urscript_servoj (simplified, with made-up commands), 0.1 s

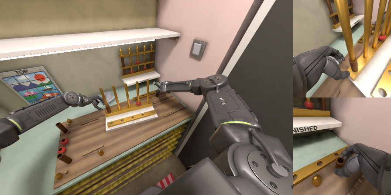R joints 88 51 -121 69 45 -35 126, 672 -429 59, 43 26 -87, 50 -86 0, 35, tips 13 16 105, 20 64 106, 5 63 105, -8 34 56, -18 33 50. L joints 87 21 -106 60 121 -33 1, 652 14 118, -19 -37 -91, -87 50 -2, 33, tips 13 -16 104, 20 -62 105, 6 -62 105, -8 -34 55, -18 -33 50. Torso joints 734. Base. Camera 130 -40 591, 66 -34 -67, -46 -89 0
right: servoj([1.5339, 0.8921, -2.1068, 1.2024, 0.7919, -0.6075, 2.1941])
right: rq_move(144)
right: set_thumb([0.013, 0.016, 0.105])
right: set_index([0.020, 0.064, 0.106])
right: set_middle([0.005, 0.063, 0.105])
right: set_ring([-0.008, 0.034, 0.056])
right: set_little([-0.018, 0.033, 0.050])
left: servoj([1.5241, 0.3592, -1.8572, 1.0492, 2.1121, -0.5792, 0.0242])
left: rq_move(150)
left: set_thumb([0.013, -0.016, 0.104])
left: set_index([0.020, -0.062, 0.105])
left: set_middle([0.006, -0.062, 0.105])
left: set_ring([-0.008, -0.034, 0.055])
left: set_little([-0.018, -0.033, 0.050])
set_torso([0.734])
set_base([0.000, 0.000, 0.0000])

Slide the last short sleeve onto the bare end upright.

right: servoj([1.5227, 0.8855, -2.1035, 1.1934, 0.7835, -0.6039, 2.2040])
right: rq_move(143)
right: set_index([0.020, 0.063, 0.105])
left: rq_move(151)
left: set_thumb([0.013, -0.017, 0.104])
left: set_little([-0.017, -0.033, 0.050])
set_base([0.000, 0.000, -0.0002])
